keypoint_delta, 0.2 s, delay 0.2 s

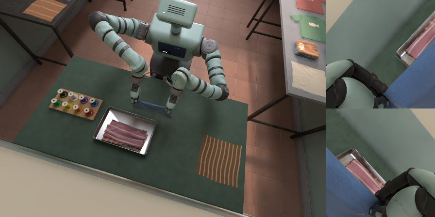R -85 779 407, 0 100 0, -29 0 -96, 0, tips 13 36 102, 18 46 105, 5 47 104. L 91 779 354, 0 100 -1, 30 1 96, 0, tips 10 -38 102, 19 -43 104, 8 -48 106. Base. Camera 1754, 7 91 42, 100 -8 0

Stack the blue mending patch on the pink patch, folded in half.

R500500499500501501500501501t505532479i498477487m500488494 L500501499500499501500499501t508470481i496522486m497514493 B506415500
